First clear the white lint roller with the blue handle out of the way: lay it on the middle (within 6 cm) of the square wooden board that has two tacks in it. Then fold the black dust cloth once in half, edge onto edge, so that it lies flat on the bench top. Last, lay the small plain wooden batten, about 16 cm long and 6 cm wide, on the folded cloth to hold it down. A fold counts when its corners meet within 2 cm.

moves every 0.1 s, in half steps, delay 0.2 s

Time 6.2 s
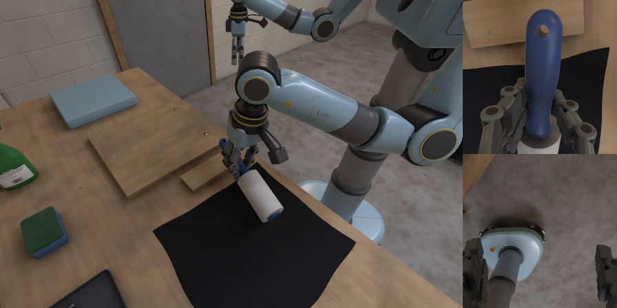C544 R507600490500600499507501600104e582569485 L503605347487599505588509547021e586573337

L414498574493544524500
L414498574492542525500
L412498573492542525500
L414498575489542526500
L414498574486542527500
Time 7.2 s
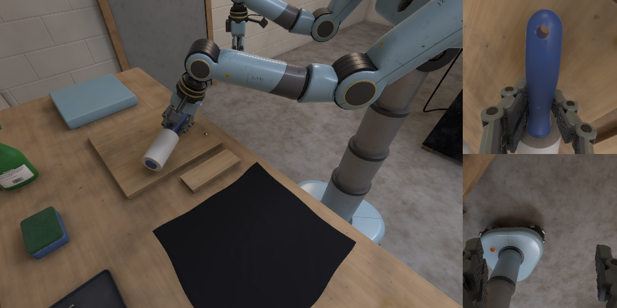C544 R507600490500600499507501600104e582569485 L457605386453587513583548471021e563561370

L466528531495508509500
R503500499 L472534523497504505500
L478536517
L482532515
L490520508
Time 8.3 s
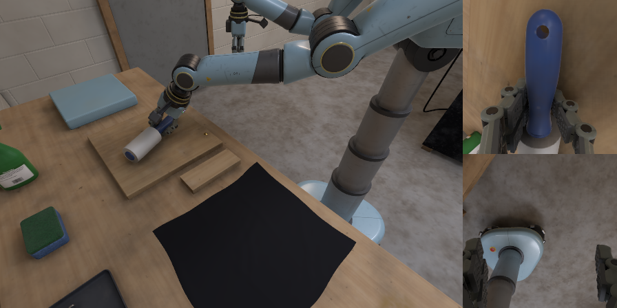C544 R507600490500600499507501600104e582569485 L446615396449585514577552463021e552548375

L501498498
hold
hold
hold
L508478498
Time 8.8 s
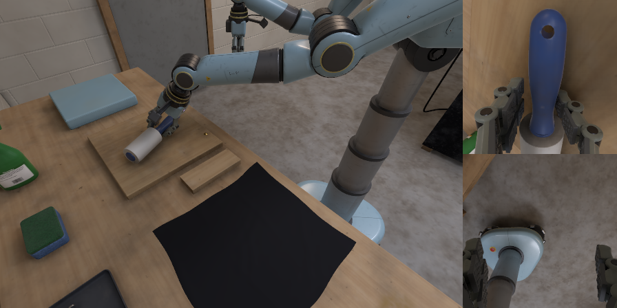C544 R507600490500600499507501600104e582569485 L446614396449585514577552463036e552547375

L520456493
L538436490507490497500
L556434484511480493500
L564454482519464488500
L566482479525452482503
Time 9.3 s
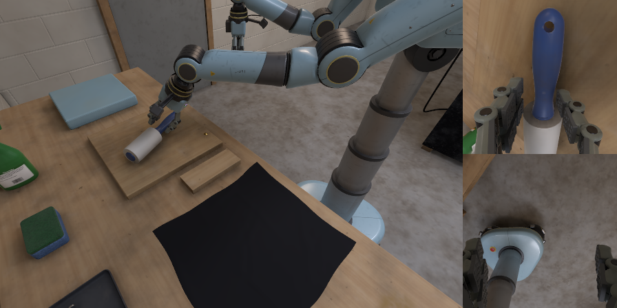C544 R507600490500600499507501600104e582569485 L451606394449585514579552467037e560558374

L564504478526446480500
L563508477526444480500
L563512477526444480500
L563510477524442479500
L563510477521442480500
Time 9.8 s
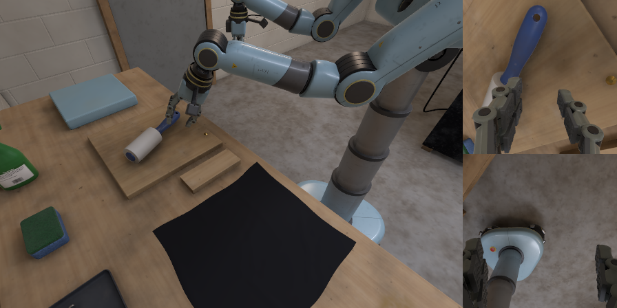C544 R507600490500600499507501600104e582569485 L466602389455589511589544508040e569565373

L563510477520440482500
L563512477520440482500
L564510475519440483503
L564510475517440482503
L564510478517440482500
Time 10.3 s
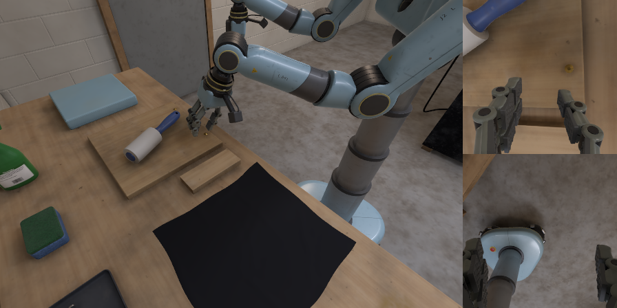C544 R507600490500600499507501600104e582569485 L482605383465593508575522562040e580573370

L564510478516440484500
L563510477515438483500
L563510477512438484500
L563510477512438484500
L563512477511438486500
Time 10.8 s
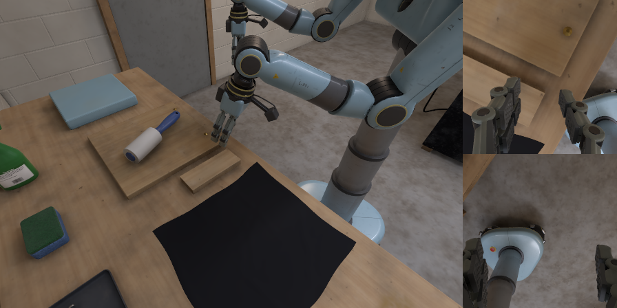C544 R507600490500600499507501600104e582569485 L498607377475597506535504594043e589577367

L564510475511438486503
L563510477508438486500
L560510477506440485500
L553510481505446487500
L544506484503456490500
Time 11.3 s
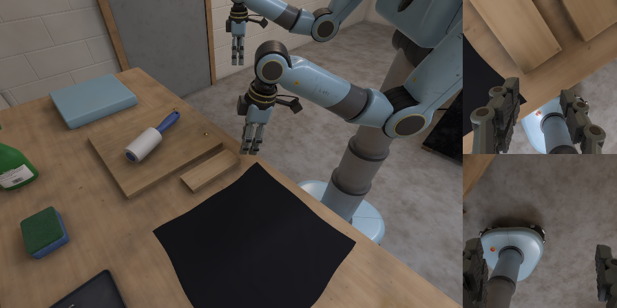C544 R507600490500600499507501600104e582569485 L514610371484599503482494598046e598581363

L532504489501468494500
L521502492500480496500
L509502496501490498500
hold
hold
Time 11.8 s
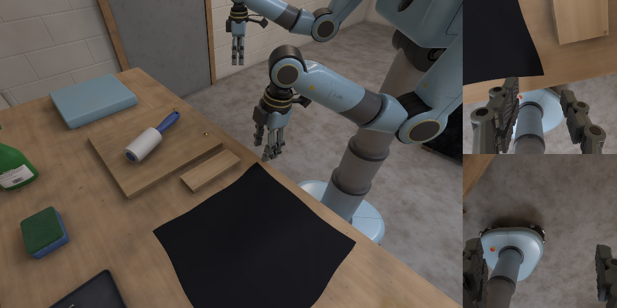C544 R507600490500600499507501600104e582569485 L522611368489599501454494588046e602582361

hold
L493510489500496493474
L484524479500492488500
L479534473499490486500
L481534477500492488500
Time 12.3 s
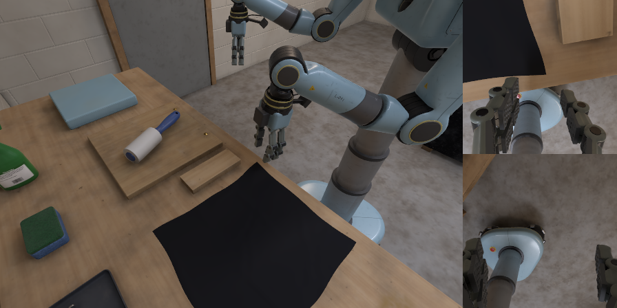C544 R507600490500600499507501600104e582569485 L522613366492600500450496587042e600581359

L488530486500494493500
L495526492
L499524497498498499500
L501524498
hold
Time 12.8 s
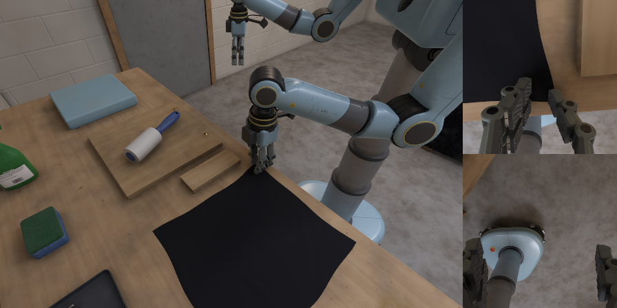C544 R507600490500600499507501600104e582569485 L518621362500600500446500584020e595580356

L501518498
hold
hold
L503512499501502498492
L504506498501502498490
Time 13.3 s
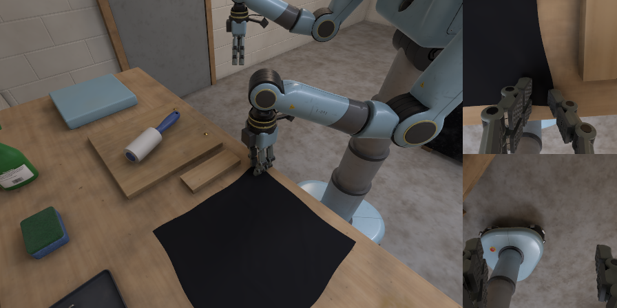C544 R507600490500600499507501600104e582569485 L518621362500600499445500584020e595580356

L505506496501500498490
L506506494500500500494
L507504492500500500495
L506504494
L506506494
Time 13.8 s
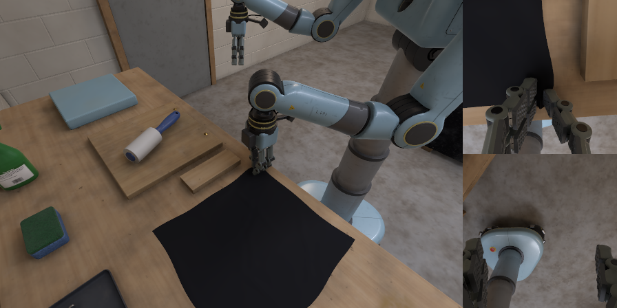C544 R507600490500600499507501600104e582569485 L518621362500600500446501584005e596580356

L505506496
L507504497
hold
hold
hold
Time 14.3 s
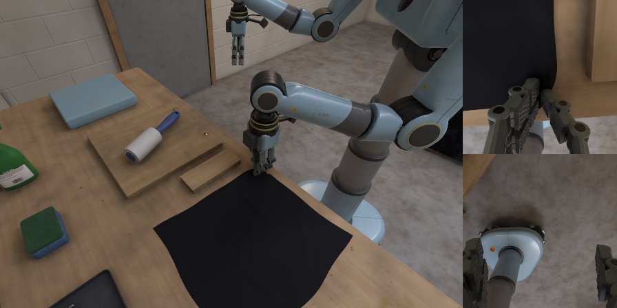C544 R507600490500600499507501600104e582569485 L519621360500600500446500584003e596580354

L505484487503498502500
L506462474505498503500
L507442457508500507500
L506434450508502507500
L509436438508506507500
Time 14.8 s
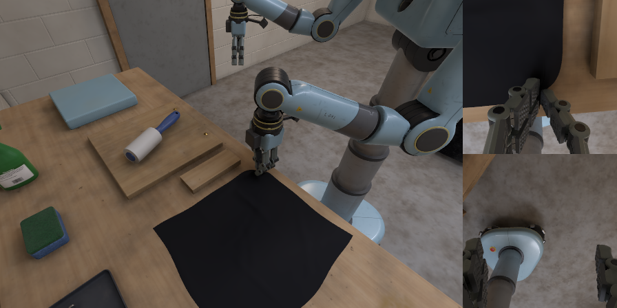C544 R507600490500600499507501600104e582569485 L520615356497600503445496584003e597579347

L511442427508512507500
L513452419508516507500
L513458415506520506500
L515468411506518506500
L517480408505516508500
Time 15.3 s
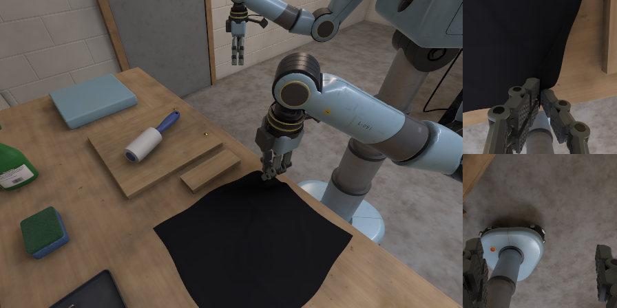C544 R507600490500600499507501600104e582569485 L522602338492599509455488588003e601569317

L520492407505512508500
L523500407504510505500
L525504408505508503500
L530504413505504499500
L553502438506494485500
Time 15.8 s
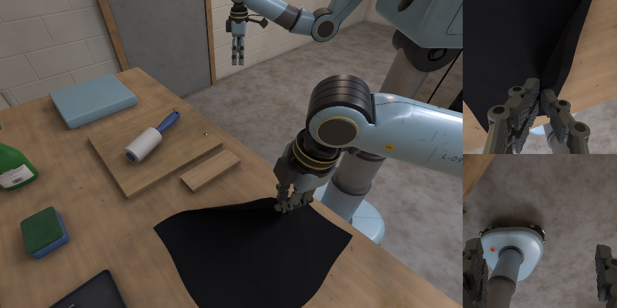C544 R507600490500600499507501600104e582569485 L527600314488598514465482592003e612544289

L574504469506482471500
L584506503494472466500
L585512525485468470500
L573522529482468480500
L558534523486470489500
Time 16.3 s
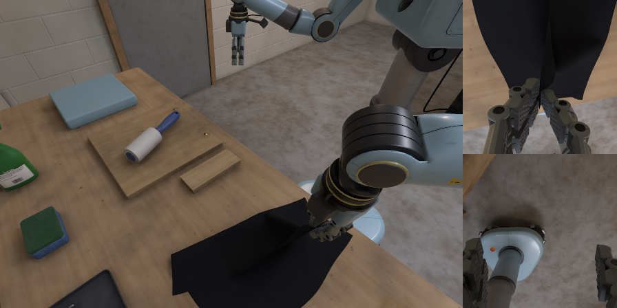C544 R507600490500600499507501600104e582569485 L542601307503599514451489586003e615527280

L542544511491474495500
L531548502497476501500
L525548496502480504500
L521542496503482502500
L512526495
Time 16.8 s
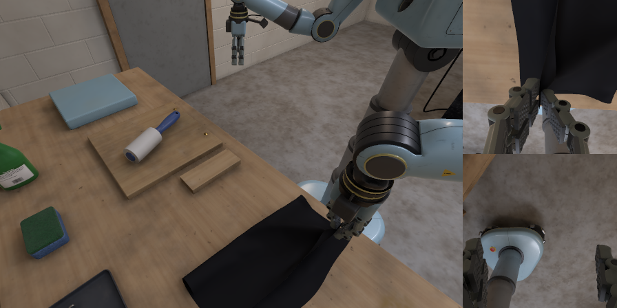C544 R507600490500600499507501600104e582569485 L554612311507599508430499572003e621528280

L505510499502496501500
hold
hold
hold
hold
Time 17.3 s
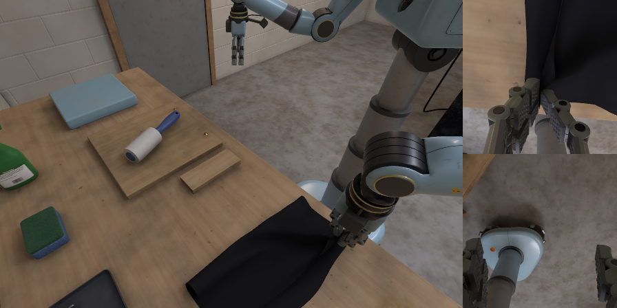C544 R507600490500600499507501600104e582569485 L556615310506599510427497568003e622528281

L490480508502502497500
L482460515506502494500
L473448526504504498500
L470448531500508504500
L468454542494510515500
L473462542490508517500
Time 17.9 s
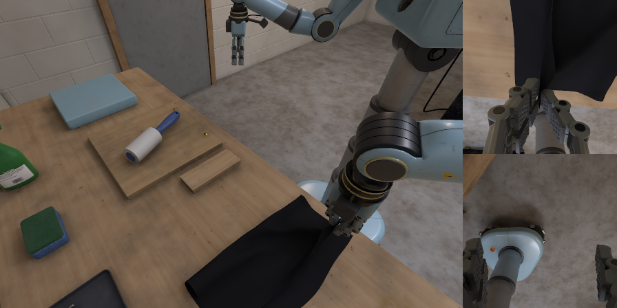C544 R507600490500600499507501600104e582569485 L551607314507599511429497570003e619528281

L498480527490504506500
L522494506493498491500
L524502495
L512502495
L503500499501500498500
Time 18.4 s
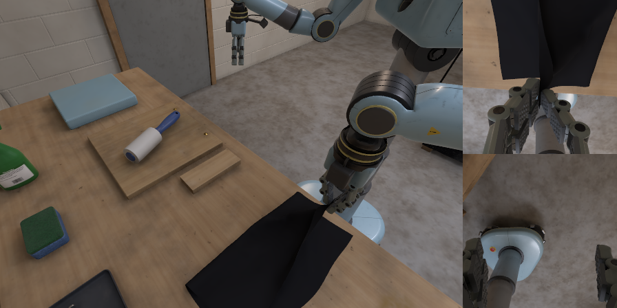C544 R507600490500600499507501600104e582569485 L551602319505600504431500572003e619532282

hold
hold
hold
L507500497493498500500
L511500493487498502500
L512500491485498502500
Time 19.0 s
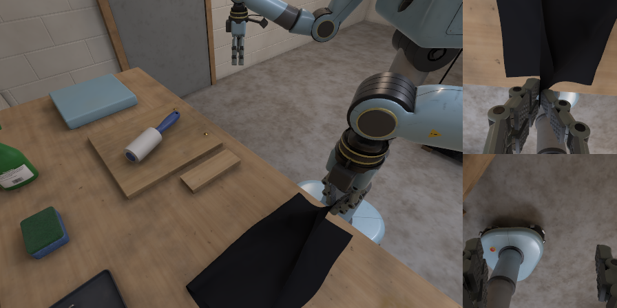C544 R507600490500600499507501600104e582569485 L551602319505600505431500572003e619532282

L511498490487496502500
L506498494493498500500
hold
L502500501498500499500
hold
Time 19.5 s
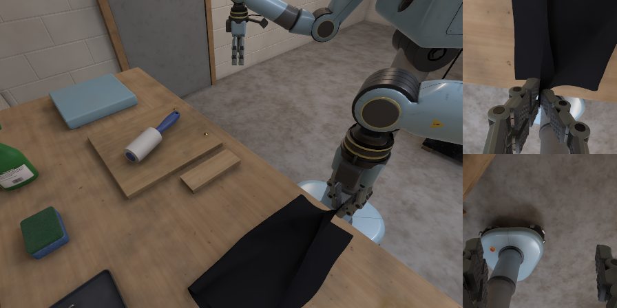C544 R507600490500600499507501600104e582569485 L554602317504600495430506571003e620532282

hold
hold
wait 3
L503522495509498501500
L507546488516494500500
L512558484515492502500
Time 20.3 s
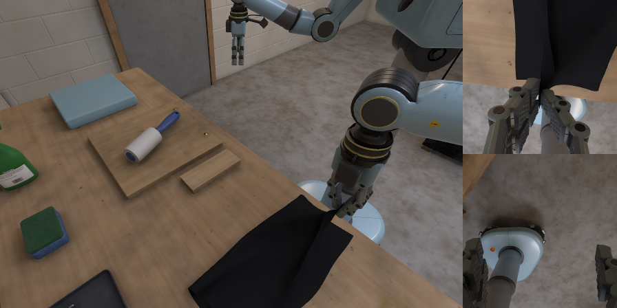C544 R507600490500600499507501600104e582569485 L554602318504600495429507570003e620532282

L512554484511492504500
L512546488513492505500
L511540490516494505500
L508530491520496502500
L506522494522498499500
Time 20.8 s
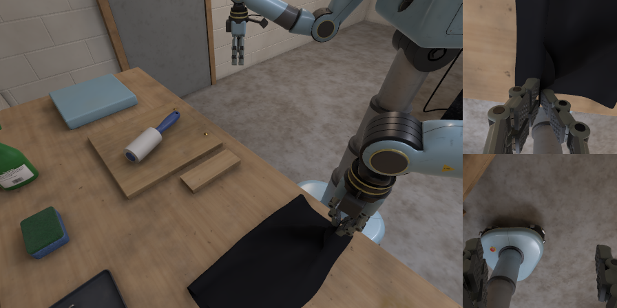C544 R507600490500600499507501600104e582569485 L556614314502600507425497566003e624530281

L502510497514498499500
hold
L500498500502500501500
hold
hold
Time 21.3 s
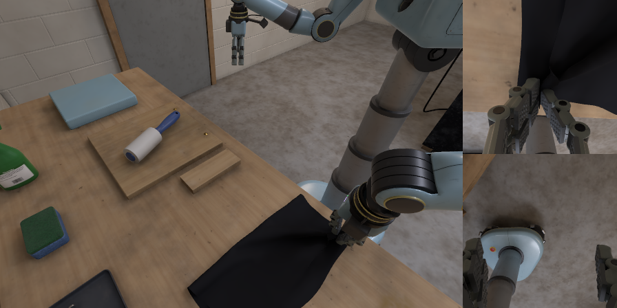C544 R507600490500600499507501600104e582569485 L557619313501598520424488564003e624527280

hold
L502500501500500500512
hold
hold
hold
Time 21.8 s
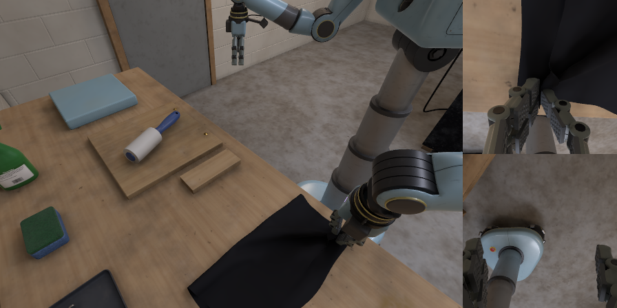C544 R507600490500600499507501600104e582569485 L557619313501598520424488564009e624526280

hold
hold
L502478501498500492500
L501462503496502484494
L488466512484504484500
L476484521471504490487
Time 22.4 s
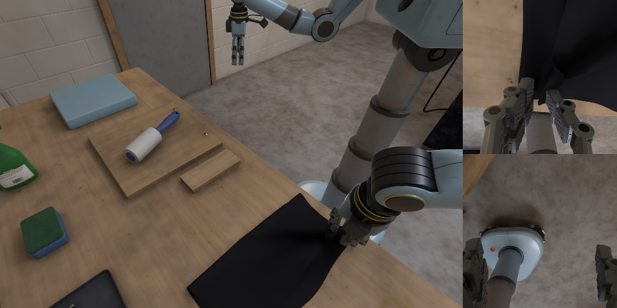C544 R507600490500600499507501600104e582569485 L558616313506598519424493564012e622525280

L469496528464502497500
L468504527465500500500
L475518522472500500500
L484528516482500499500
L493536508491500499500
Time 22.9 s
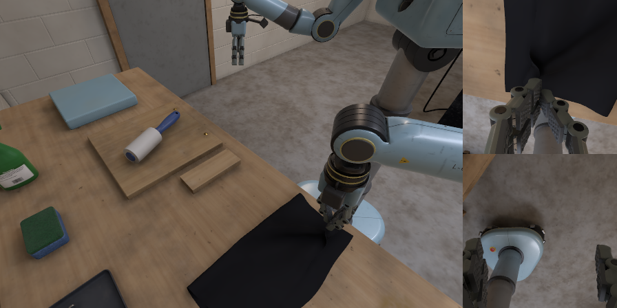C544 R507600490500600499507501600104e582569485 L551615319511599494425512565000e621558300

L498538503
L500526500
L501510498499500502516
L506504494501500503500
L513504489502500504532
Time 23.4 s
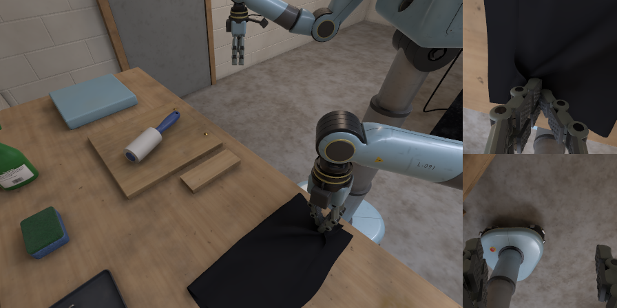C544 R507600490500600499507501600104e582569485 L550621320511599490425515564000e621565307

L518502485506500506500
L518502485508500507527
L517502487508500507500
L517502487506500506523
L517502487504500505500
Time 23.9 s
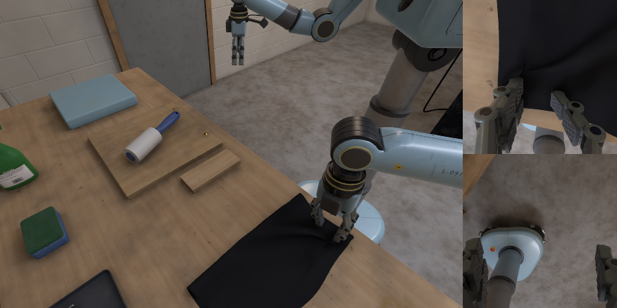C544 R507600490500600499507501600104e582569485 L554622317506600494424508565046e626556298

L517504487
L511502493502500501500
hold
hold
hold
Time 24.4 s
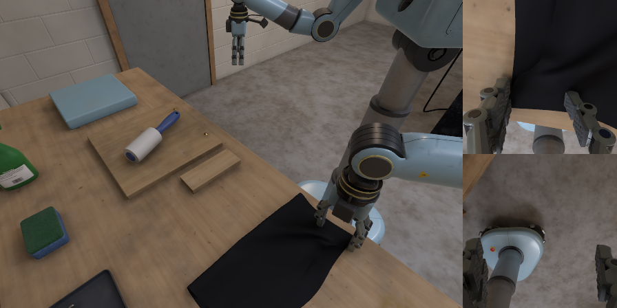C544 R507600490500600499507501600104e582569485 L556622314503600497424504565063e628548292

L502480497
L498458499
L477444515500502500500
L456446532500504500504
L430464547502504501500
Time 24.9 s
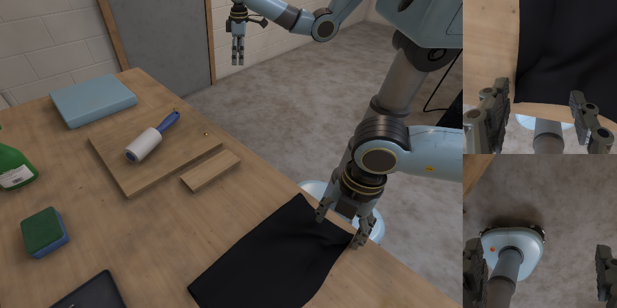C544 R507600490500600499507501600104e582569485 L555615315503600497424505565065e626543288

L416484555502504501505
L409496560502506501500
L408496561
L407494563499506502500
L407496563501506503504
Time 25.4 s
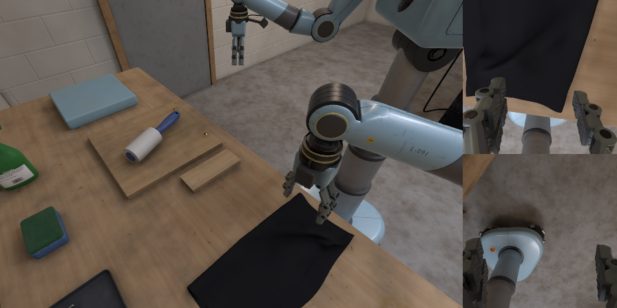C544 R507600490500600499507501600104e582569485 L535610328503600498427503568070e610568312

R500500500 L408496561501506503500
L409496560501506503500
L408494562501506503500
L408496562501506503504
L408496562501506503500
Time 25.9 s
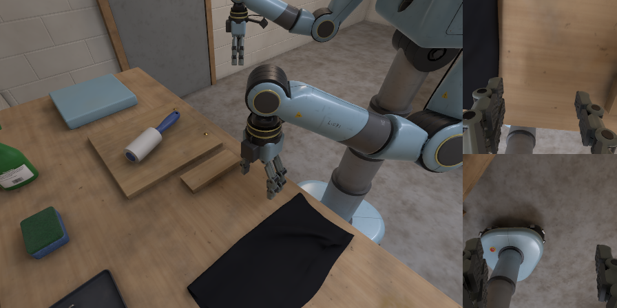C544 R507600490500600499507501600104e582569485 L512609343502600499431502572074e587574338

L410496561501506503500
L418494556501504503500
L430494547501504503500
L447496534
L465498523501502503503
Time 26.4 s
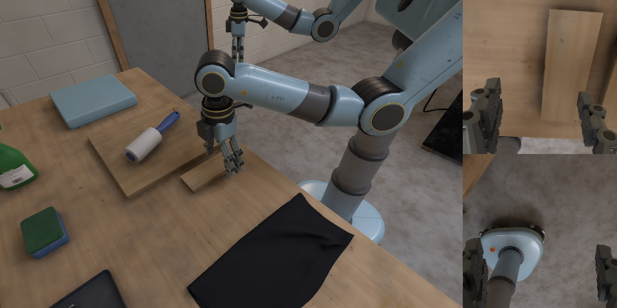C544 R507600490500600499507501600104e582569485 L491608357501600500434501575078e568566354

L483498513501502503503
L495498504501502503503
L500498500499500502500
hold
hold
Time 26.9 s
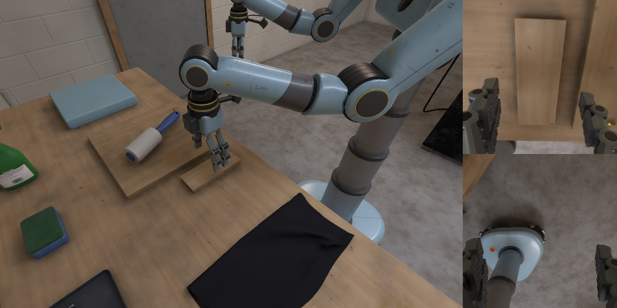C544 R507600490500600499507501600104e582569485 L486608360500600500435500576081e565563357

hold
hold
L501520498500500500496
L501540498
L504550498
L503544499
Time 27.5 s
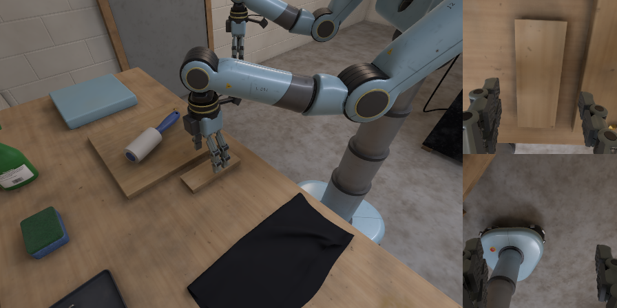C544 R507600490500600499507501600104e582569485 L486611360500600500435500576077e565563357

L503540499
L500534500502500501460
L500520500502500501460
L501506498500500500460
L501498498499500502460
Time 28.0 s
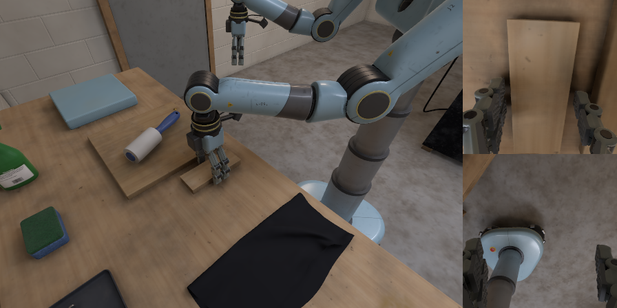C544 R507600490500600499507501600104e582569485 L486621360500600500435500576059e566564357

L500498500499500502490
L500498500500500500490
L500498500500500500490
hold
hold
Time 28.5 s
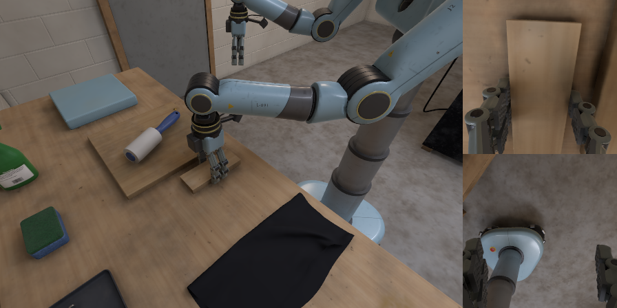C544 R507600490500600499507501600104e582569485 L486621359500600500435500576058e566564357

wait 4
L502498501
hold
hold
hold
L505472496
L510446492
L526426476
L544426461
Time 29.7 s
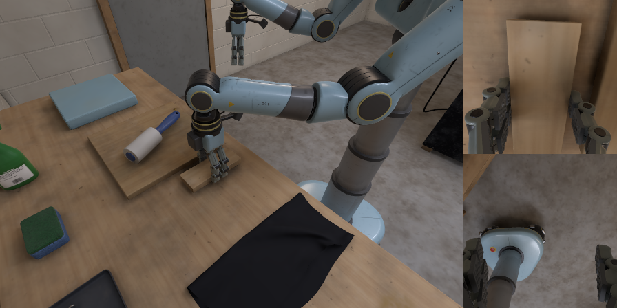C544 R507600490500600499507501600104e582569485 L487618359499600500435499576058e566564357

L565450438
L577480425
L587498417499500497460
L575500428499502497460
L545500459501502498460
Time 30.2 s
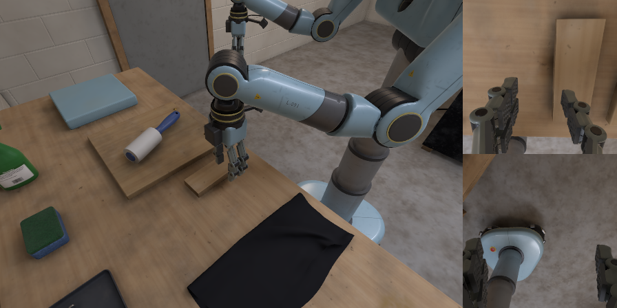C544 R507600490500600499507501600104e582569485 L500606346499600500435499576048e576569346

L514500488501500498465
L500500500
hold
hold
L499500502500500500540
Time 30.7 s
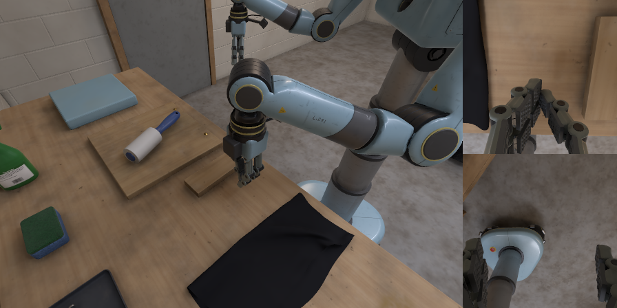C544 R507600490500600499507501600104e582569485 L508606339500600500435500576000e584571334

L486502515500498500540
L470506531500498500540
L454510547500496500540
L443514557500496500540
L438514561500496500540
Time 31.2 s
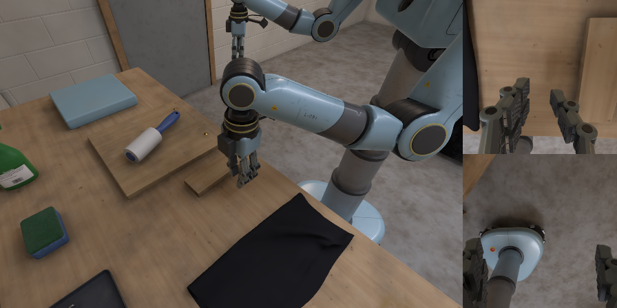C544 R507600490500600499507501600104e582569485 L503608344500600500434500575038e579570341

L443512557500496500528
L455510545499496502500
L467506532
L484502516
L494500506
